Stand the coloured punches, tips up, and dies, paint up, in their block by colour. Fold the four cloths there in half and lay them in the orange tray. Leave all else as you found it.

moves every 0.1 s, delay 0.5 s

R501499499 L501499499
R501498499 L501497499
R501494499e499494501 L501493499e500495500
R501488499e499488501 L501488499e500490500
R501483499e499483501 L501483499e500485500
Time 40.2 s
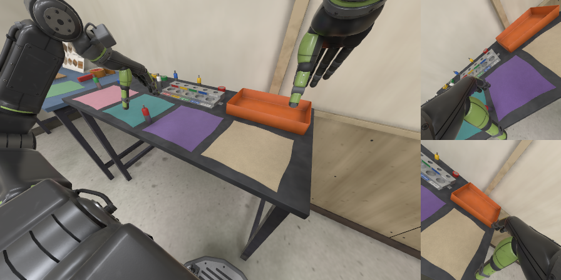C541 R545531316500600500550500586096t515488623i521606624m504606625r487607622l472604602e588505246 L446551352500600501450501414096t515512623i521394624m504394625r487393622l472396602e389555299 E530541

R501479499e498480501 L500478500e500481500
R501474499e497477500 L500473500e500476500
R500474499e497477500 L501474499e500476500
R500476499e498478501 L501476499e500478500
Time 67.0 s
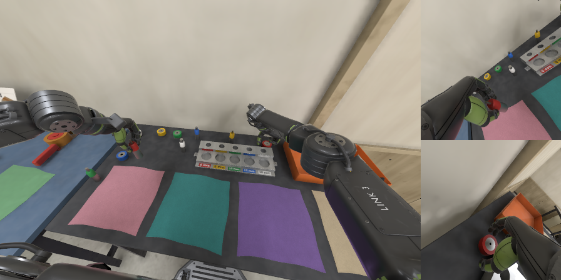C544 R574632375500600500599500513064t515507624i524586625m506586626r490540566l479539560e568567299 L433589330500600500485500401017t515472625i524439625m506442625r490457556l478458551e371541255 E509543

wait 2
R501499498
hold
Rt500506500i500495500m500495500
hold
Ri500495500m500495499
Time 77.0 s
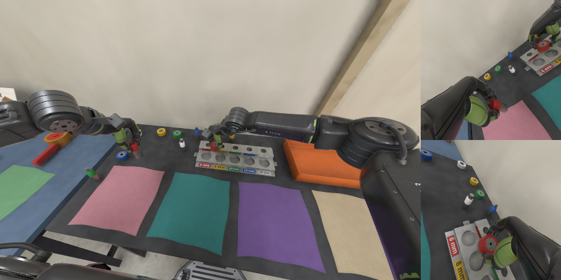C544 R504617356500600500447500585039t515521625i524574626m506576625r490542556l478542551e580556296 L433589330500600500485500401017t516473625i524439625m507442625r490457556l478458551e371541255 E509543

R501504498
hold
hold
hold
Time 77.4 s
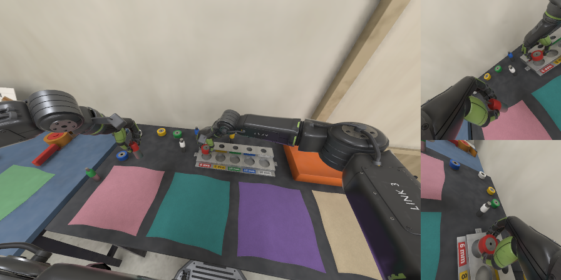C544 R495623355500600499432501573039t515521625i524574626m506576625r490542556l478542551e575561298 L433589330500600500485500401017t516473625i524439625m507442625r490457556l478458551e372540255 E509543

R502498498
R503499498
R504500498
R503501497
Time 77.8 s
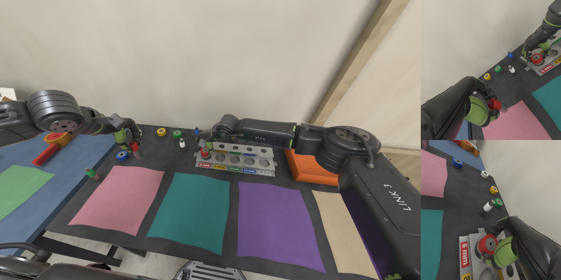C544 R495626355500600499432500573039t515521625i524574626m506576625r490542556l478542551e575562298 L433589330500600500485500401017t516473625i524439625m507442625r490457556l478458551e372541255 E509543

hold
R502498498
hold
R501497499
hold
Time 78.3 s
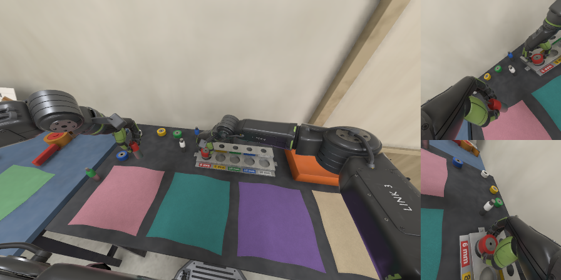C544 R496626355500600500432500573039t515521625i524574626m506576625r490542556l478542551e576562298 L433589330500600500485500401017t516473625i524439625m507442625r490457556l478458551e372541255 E509543

R501499499
R501502499
R501504499
R501503498
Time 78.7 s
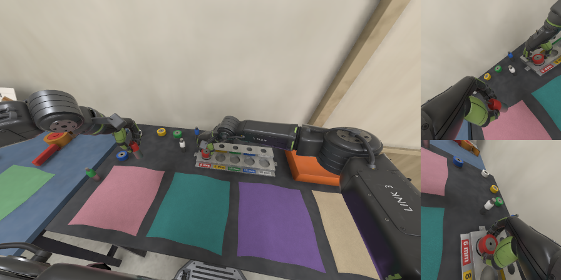C544 R496627355500600499432500573039t515521625i524574626m506576625r490542556l478542551e576562297 L433589330500600500485500401017t516473625i524439625m507442625r490457556l478458551e372541255 E509543

R501503498
R501503499
hold
hold
hold
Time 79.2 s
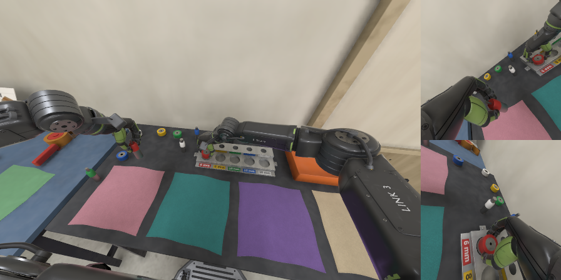C544 R496629355500600499432500573039t515521625i524574626m506576625r490542556l478542551e576563297 L433589330500600500485500401017t516473625i524439625m507442625r490457556l478458551e372541255 E509543

hold
Lt503478493i498510496
hold
hold
R501499499t500513497i499492498m500494498
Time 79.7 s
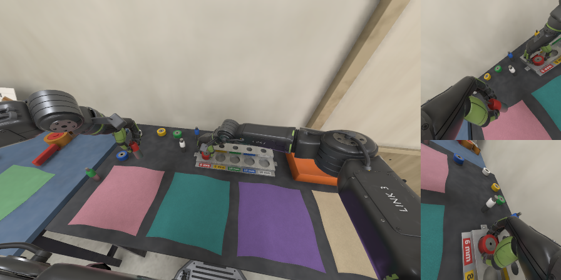C544 R496630355500600500432500573039t515521625i524574626m506575625r490542556l478542551e575564298 L433589330500600500485500401017t516473625i524439625m507442625r490457556l478458551e372541255 E509543

Rt501500500i500499500m500499500
Rt500498500i500502500m500502500
Rt500497500i500505500m500505500
Rt500494500i500508500m500508500r500499502l500499501
Ri500505500m500508500r500498506l501497503
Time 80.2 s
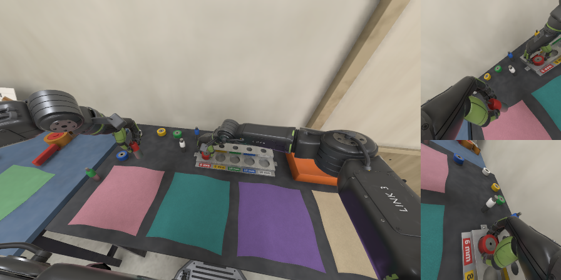C544 R496630355500600500432500573039t515521625i524574626m506575625r490542556l478542551e575564298 L433589330500600500485500401017t517473625i524439625m507442625r490457556l478458551e372541255 E509543

Rt500497500m500508500r500499505l500499504
Rm500508501l501498504 Lt500479493
R501500500r500500502l500499506
Rt500501500i500499500m499507501r500500502
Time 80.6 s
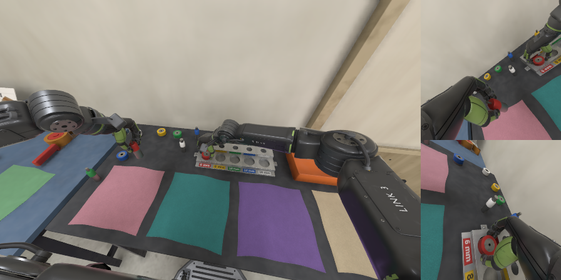C544 R496630355500600500432500573047t515516625i524578626m506578625r490542556l478542551e575564298 L433589330500600500485500401017t517473625i524439625m507442625r490457556l478458551e372540255 E509543

Rr500500502
Rm499508501r500500502
Rr500500502
R501494500r500500502e498494501
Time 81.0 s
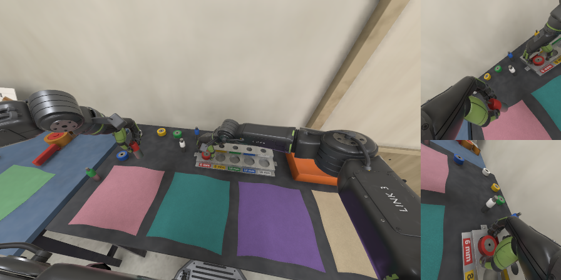C544 R496630355500600500432500573053t515513625i524581626m507581625r490541561l478540555e575564298 L433589331500600500485500401017t517473625i524439625m507442625r490457556l478458551e372540256 E509543

R501484500r500500502l501500500
R505474498m499506500
R512467494500501500500m500498500
R521467489500502500500m500493500
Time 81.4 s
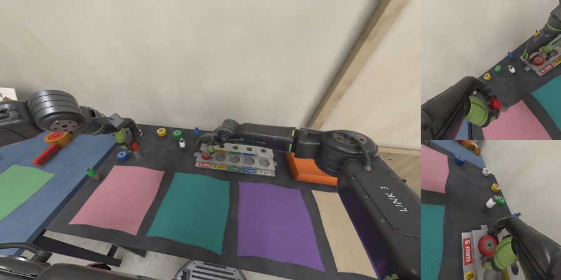C544 R496630355500600500432500573052t515513625i524580626m507581625r490540564l478539559e575564298 L433589331500600500485500401017t516473625i524439625m507442625r490457556l478458551e372540256 E509543

R531473484500504500500m500492500
R538479481500505500500
R541482480500505500500
R541483480499505500500
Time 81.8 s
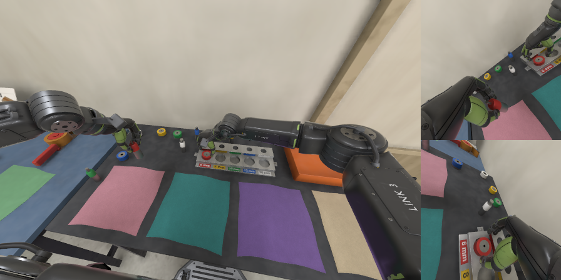C544 R498621354500600500432500573056t515513625i524580626m506588626r490540566l479539559e579558297 L433590330500600500485500401017t516473625i524439625m507442625r490457556l478458551e372541255 E509543

R541482481499504500500
R542483481499504500500
R542485480499505500500
R543489480500505500500e530493470
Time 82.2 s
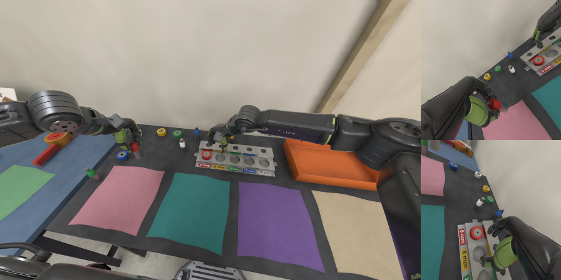C544 R513611348500600501437499578052t515513625i524580626m506581626r490540566l479539559e594551290 L433589330500600500485500401017t516473625i524439625m507442625r490457556l478458551e371541255 E509543

R544492481500504500500
R545494482499504500500
R546495482499504499500
R545496483500504499500
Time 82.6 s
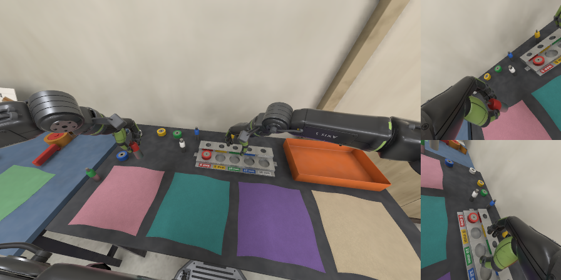C544 R530604340499600500443500582052t515513625i524580626m506581626r490540566l479539559e609548279 L433589330500600500485500401017t516473625i524439625m507442625r490457556l478458551e371541255 E509543

R545496482500504500500
R545496482499504500500
R545495482499504500500
R545495483500503500500
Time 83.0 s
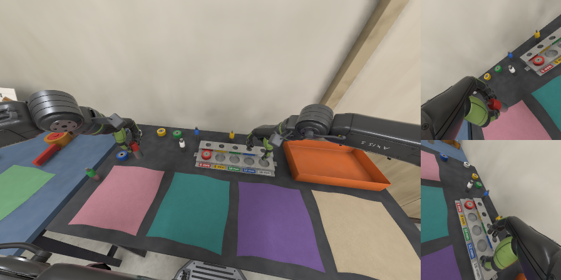C544 R549601332500600500448500585052t515513625i524580626m506581626r490540566l479539559e622548264 L433589331500600500485500401017t516473625i524439625m507442625r490457556l478458551e371541255 E509543

R545496482500504500500
R545497482500504500500
R533497486500504499500 Lt500479493i498509497
R516498493
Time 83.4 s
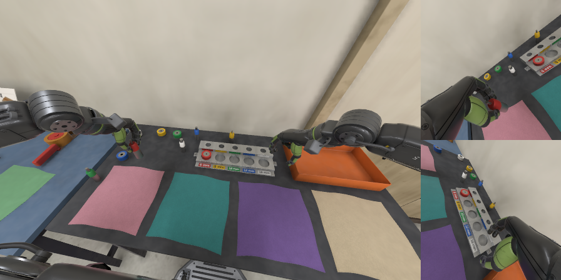C544 R568600325500600500453500588052t515513625i524580626m506581626r490540566l479539559e630551246 L433589331500600500485500401017t516473625i524439625m507442625r490457556l478458551e371541255 E509543

hold
hold
hold
hold
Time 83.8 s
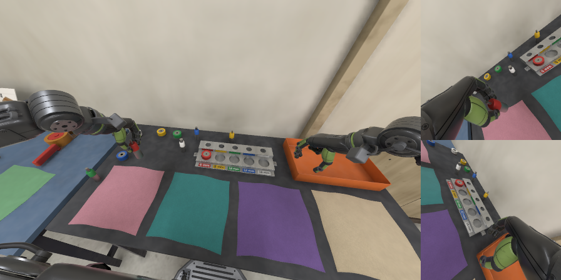C544 R586599318500600500459499591052t515513625i524580626m506581626r490540566l479539559e634554231 L433589331500600500485500401017t516473625i524439625m507442625r490457556l478458551e371541256 E509543

hold
hold
R499499498
hold
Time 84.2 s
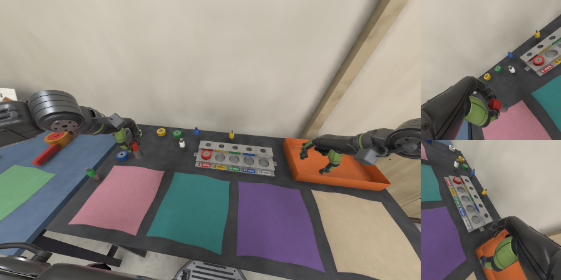C544 R587599318500600500459500591052t515513625i524580626m506581626r490540566l479539559e634554230 L433589331500600500485500401017t516472624i523439625m507442625r490457556l478458551e371541256 E509543

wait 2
L507500503500501500500
L515502508500502500500
L524503514500503500500
L531504518500504500500
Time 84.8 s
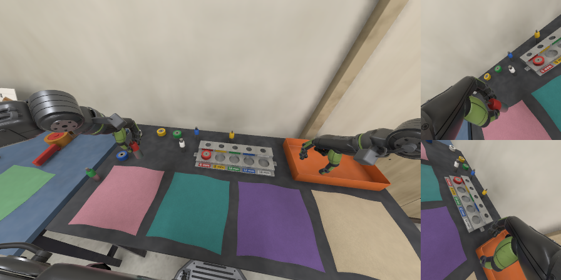C544 R587599317500600500459500591052t515513625i524580626m506581626r490540566l479539559e634554230 L433589331500600500485500401017t516472624i523439625m507442625r490457556l478458551e371541256 E509543

L534506519500505500500
L533506518501505499500
L532506518501505499500
L532505518501505499500
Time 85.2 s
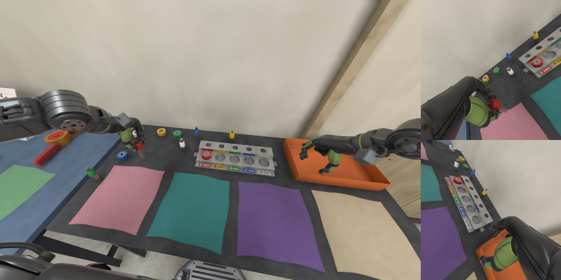C544 R587599318501600500459500591052t515513625i524580626m506581626r490540566l479539559e634554230 L439591335500600500483500402017t516472624i523439625m507442625r490457556l478458551e376529262 E509543

L532505519501505499500
L532505519501505500500
L532505519501505500500e526504528
L532505519501505499500e521513528
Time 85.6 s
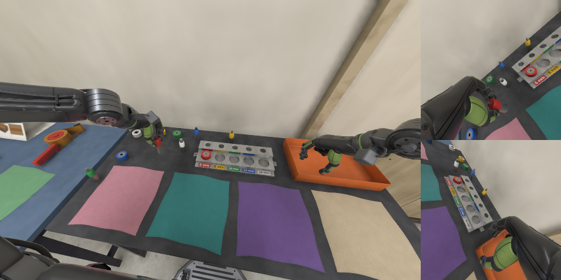C544 R586599317500600500459500591052t515513625i524580626m506581626r490540566l479539559e634554230 L453594343500600500475500403017t516472624i523439625m507442625r490457556l478458551e389518276 E509543

L531506519500505499500e523512526
L531506519500505500500e527508524
L531506519501505500500t499479493i499509497m498512493e525513523
L531505520501504499500e518525524
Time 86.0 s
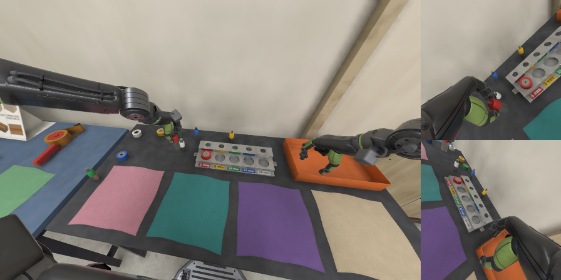C544 R586599317500600500459500591052t515513625i524580626m506581626r490540566l479539559e633554230 L468597351499600500467500406017t516472624i523439625m507442625r490457556l478458551e402517289 E509543

L526507521501503499500e510539524
L514506516e505533517
L503503507t501479494m500510495e502516507
hold
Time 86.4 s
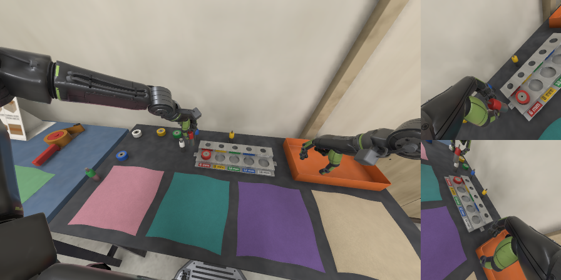C544 R586599317500600500459500591052t515513625i524580626m506581626r490540566l479539559e633554229 L483601359499600500460500408017t516472624i523439625m507442625r490457556l478458551e412522300 E509543

hold
R499498499
hold
hold
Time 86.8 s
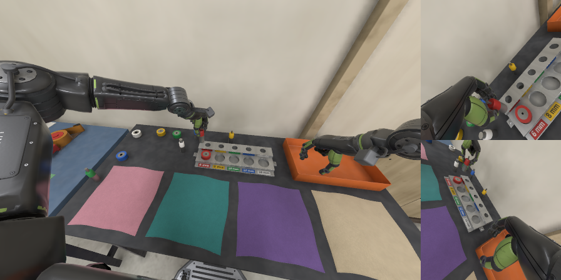C544 R586599317500600500459500591052t515513625i524580626m506581626r490540566l479539559e633554229 L491604366500600500457500410016t514472624i524439625m505443624r490457556l478458551e415533306 E509543

L497499499
L497499499
hold
L498498499
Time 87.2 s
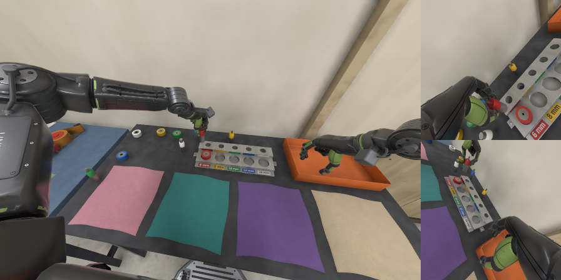C544 R586599317500600500459500591052t515513625i524580626m506581626r490540566l479539559e633554230 L491604366500600501457501410016t514472624i524438625m505443624r490457556l478458551e415533306 E509543

hold
hold
L491494493500498500500
L480489485500497500500
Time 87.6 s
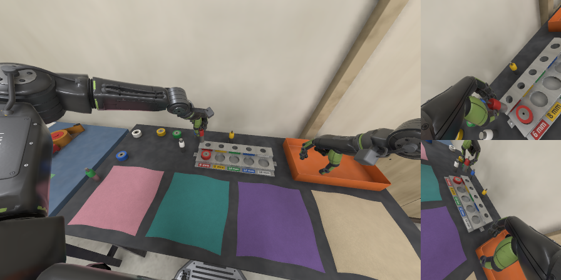C544 R586599317500600500459500591052t515513625i524580626m506581626r490540566l479539559e633554229 L490604366500600501457501410016t514472624i524438625m505443624r490457556l478458551e414533306 E509543

L470484477500495500500
L463482472500494500500e470483474
L460481471500494500500e468484469
L460481470499494500500
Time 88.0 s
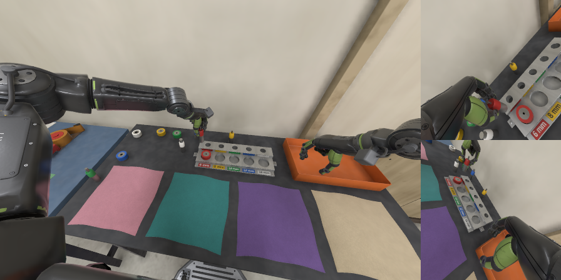C544 R586599317500600500459500591052t515513625i524580626m506581626r490540566l479539559e633554229 L489604365500600500458500409016t514472624i524438625m505443624r490457556l478458551e413533305 E509543

L461481470499494500500
L461481471499494500500
L460481471499493501500
L460481470499493501500
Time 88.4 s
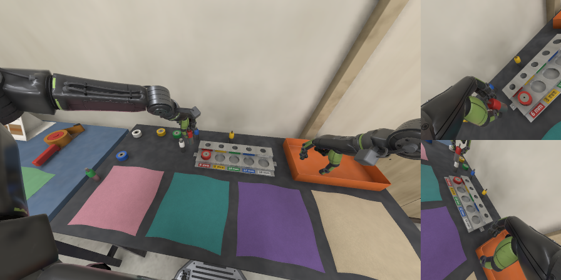C544 R586599317500600500459500591052t515513625i524580626m506581626r490540566l479539559e634554229 L474597355500600501466501406016t514472624i524438625m505443624r490457556l478458551e400527295 E509543

L460481470499494501500t502480494i498511497
L462482472499494500500
L469486477499495500500
L479490484499497501500
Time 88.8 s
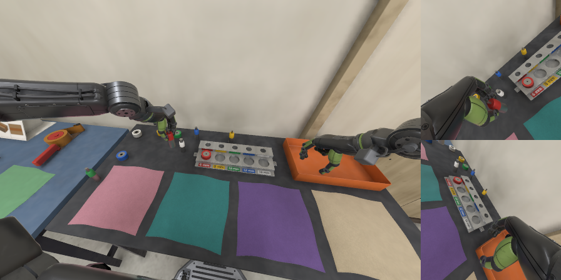C544 R586599317500600500459500591052t515513625i524580626m506581626r490540566l479539559e634554230 L457589343500600501475501403016t514472624i524438625m505443624r490457556l478458551e385529279 E509543

L489494492
hold
L500498499i498512496m501509496
hold
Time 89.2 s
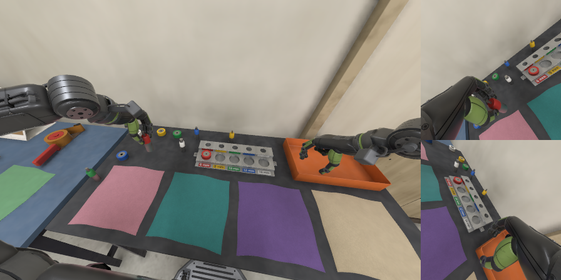C544 R587598318500600500459500591052t515513625i524580626m506581626r490540566l479539559e634554230 L442582332501600501484501401016t515471624i524438626m505443624r490457556l478458551e373540263 E509543

hold
hold
hold
L501497498
